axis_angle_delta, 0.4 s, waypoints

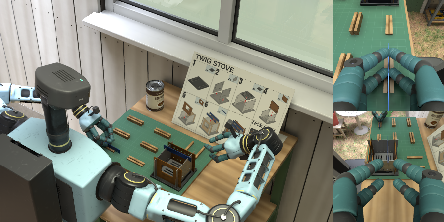R 424 -310 202, 0 82 -58, 100 0 0, 15, tips 19 -15 131, 19 16 131, -19 16 131, -19 -16 131. L 374 99 48, 0 -82 -57, -100 0 0, 0, tips 19 7 131, 19 -6 131, -19 -7 131, -19 8 131. Base. Camera -690 -845 1415, 64 41 -65, 56 -83 2

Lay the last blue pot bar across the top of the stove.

right position: 0.0 0.0 0.0; rotation: 0.27 -0.96 -0.08 0.1; gripper: 1.4; thumb: 0.0 -0.1 0.0; index: 0.0 0.0 -0.1; middle: 0.0 0.1 0.0; ring: 0.0 0.0 0.0
left position: -0.1 -4.2 5.8; thumb: 0.0 -0.3 -0.1; index: 0.0 0.6 -0.2; middle: 0.0 0.4 -0.2; ring: 0.0 -0.5 -0.2
base: 0.0 0.0 0.0
